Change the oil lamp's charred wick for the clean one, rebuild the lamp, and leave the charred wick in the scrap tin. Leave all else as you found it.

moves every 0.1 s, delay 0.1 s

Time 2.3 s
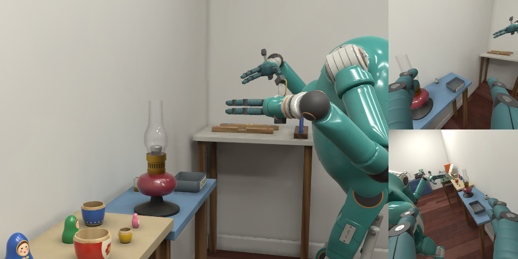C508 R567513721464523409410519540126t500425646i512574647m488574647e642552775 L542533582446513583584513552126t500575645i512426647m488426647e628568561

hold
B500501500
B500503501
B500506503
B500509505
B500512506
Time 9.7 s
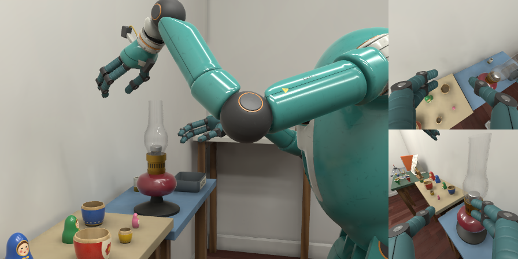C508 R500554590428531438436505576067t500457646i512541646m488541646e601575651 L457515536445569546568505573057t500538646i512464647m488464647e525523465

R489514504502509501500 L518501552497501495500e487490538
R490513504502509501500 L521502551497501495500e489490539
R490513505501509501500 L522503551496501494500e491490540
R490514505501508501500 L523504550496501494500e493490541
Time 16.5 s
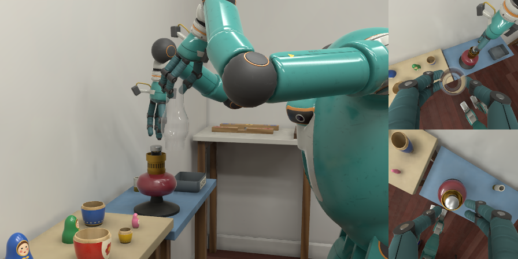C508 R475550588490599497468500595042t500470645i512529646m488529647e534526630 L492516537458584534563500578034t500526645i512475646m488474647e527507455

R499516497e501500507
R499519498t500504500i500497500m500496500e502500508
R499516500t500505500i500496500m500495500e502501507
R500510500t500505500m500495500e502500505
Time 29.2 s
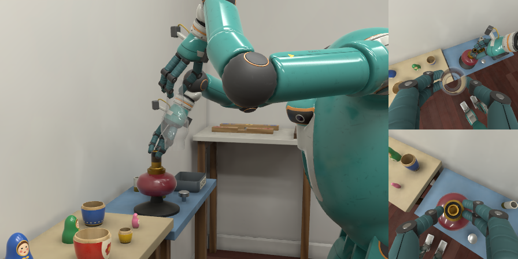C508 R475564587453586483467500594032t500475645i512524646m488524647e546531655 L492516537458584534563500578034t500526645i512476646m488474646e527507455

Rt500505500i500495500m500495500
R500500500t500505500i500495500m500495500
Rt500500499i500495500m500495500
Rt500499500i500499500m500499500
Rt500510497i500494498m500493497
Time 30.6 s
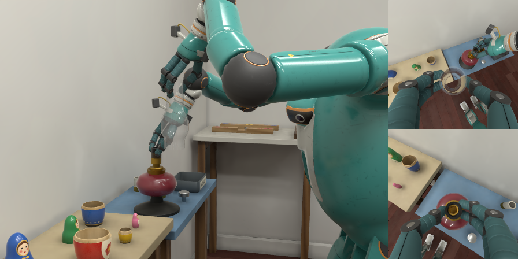C508 R475562587453586483467500594020t500480645i512518646m488518647e546531655 L492516537458584534563500578034t500526645i512476646m488474646e527507455

R500485500
R500480500
R500478500
R500473500
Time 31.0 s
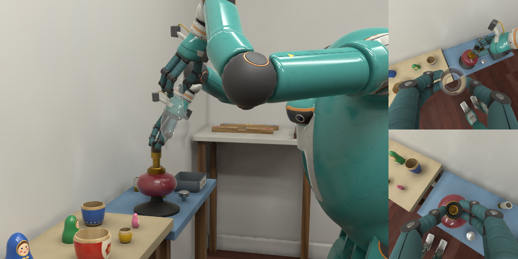C508 R475556587453586483467500594020t500481645i512518646m488518647e545528655 L492516537458584534563500578034t500526645i512476646m488474646e527507455

R501473502500501500500e495484501
R504480510500503500500e500487507
R509495521501505498500e508496514
R512508532500507498500e516504521
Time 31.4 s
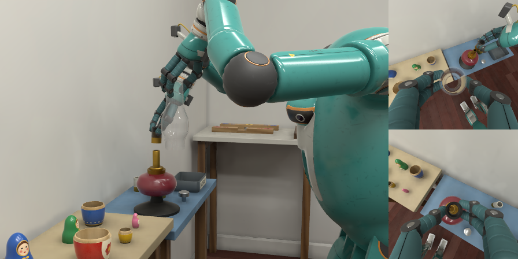C508 R477548591452587486471500596020t500481645i512518646m488518647e545523658 L492516537458584534563500578034t500526645i512476646m488474646e527507455

R515516539500508498500e523508527
R516524543500509498500e528510528
R516527543501510498500e530510526
R516527543501510498500e531509524
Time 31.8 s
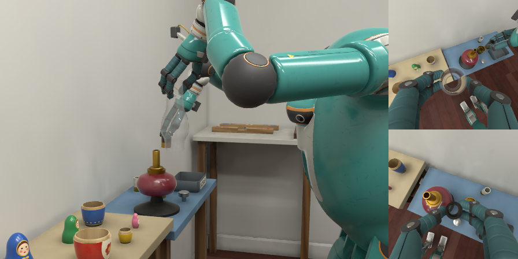C508 R482555607453588491482501598020t500481645i512518646m488518647e553526667 L492516537458584534563500578034t500526645i512476646m488474646e527507455

R516529543500510497500e531508523
R516529542500510498500e531506521
R515528542501510498500e531504519
R516527543501509498500e531503517
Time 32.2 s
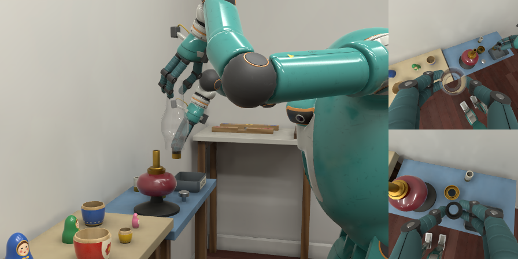C508 R489569628455589499499500600020t500481645i512518646m488518647e569530679 L492516537458584534563500578034t500526645i512476646m488474646e527507455

R516528543500509498500e530502515
R515527540500509498500e527501513
R513523536500509498500e523499510
R510518528500506499500e517499507
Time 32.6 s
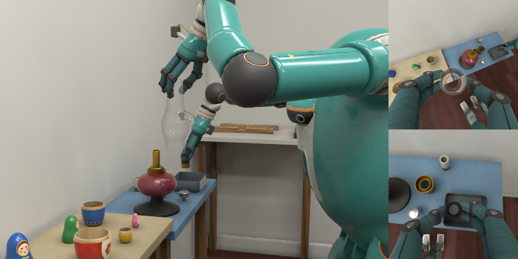C508 R495580644458591504510500599020t500481645i512518646m488518647e579530684 L492516537458584534563500578034t500526645i512476646m488474646e527507455

R506511518501503499500e511499504
R503506508e504500501
R500501502500501500500e501500500
Re500501500
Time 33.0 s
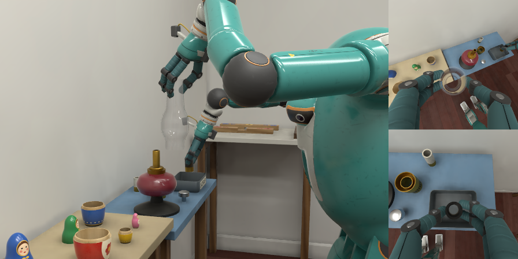C508 R497584650459591506515500599020t500481645i512518646m488518647e584530686 L492516537458584534563500578034t500526645i512476646m488474646e527507455

hold
hold
hold
R500504499
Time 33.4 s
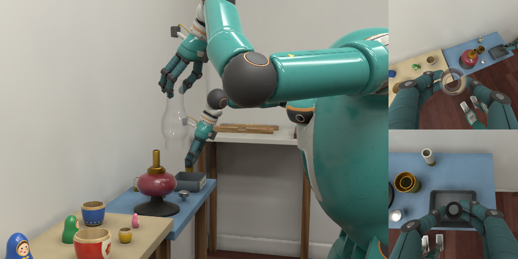C508 R497584650459591506515500599020t500481645i512518646m488518647e584530686 L492516537458584534563500578034t500526645i512476646m488474646e527507455

R500511499
R500519499
R500523499500499500500
R500521500t500522491i500482493m500480492
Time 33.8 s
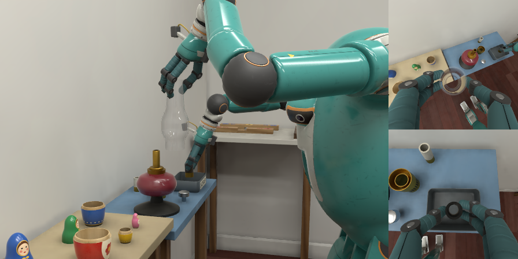C508 R497590650460591506515500599020t500481645i512518646m488518647e584532685 L492516537458584534563500578034t500526645i512476646m488474646e527507455

R500516500
R500511500
R500508500
R500504500
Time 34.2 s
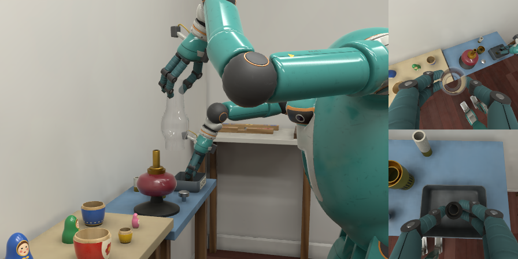C508 R497596650460591506515500599020t500481645i512518646m488518647e585536684 L492516537458584534563500578034t500526645i512476646m488474646e527507455

hold
hold
R500501500t500517493i500486495m500485494
Rt500506498i500495498m500495498
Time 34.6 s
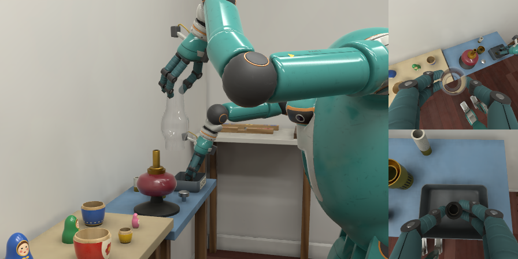C508 R497597650459591506515500599020t500481645i512518646m488518647e585537683 L492516537458584534563500578034t500526645i512476646m488474646e527507455

R500500500t500499500i500501500m500501500
R500499500t500498500i500502500m500502500
R499493500t500497500i500503500m500503500
R499485500t500500499i500501500m500501500e498490504
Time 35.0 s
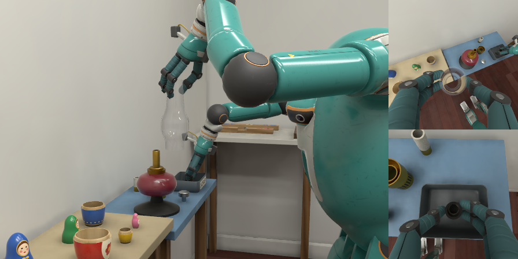C508 R497597650460591506515500599025t500478645i512520646m488520647e585537683 L492516537458584534563500578034t500526645i512476646m488474646e527507455

R499478500500500501500t500496500i500505500m500506500
R497476499t500495500i500506500m500506500
R486480497500498502500t500494500i500506500
R473487495500497503500
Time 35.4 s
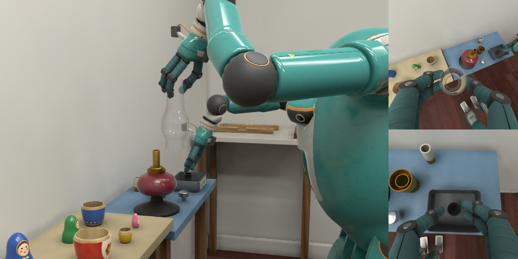C508 R495588649458591506514500599034t500474645i512525646m488526647e584533685 L492516537458584534563500578034t500526645i512476646m488474646e527507455

R461495492501497504500t500498500
R453501491501496505500
R450504490501495506500e468507479
R450504490501496507500
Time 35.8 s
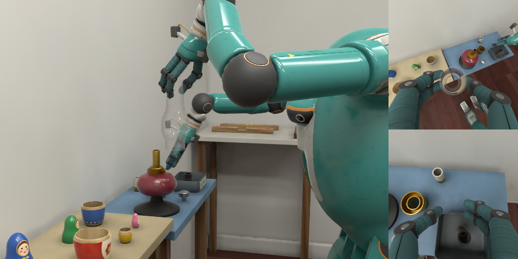C508 R475586645451587504508500600038t500471645i512527646m488527647e570535677 L492516537458584534563500578034t500526645i512476646m488474646e527507455

R453503491501496506500
R458503491500496505500
R469502494500497504500
R481502496
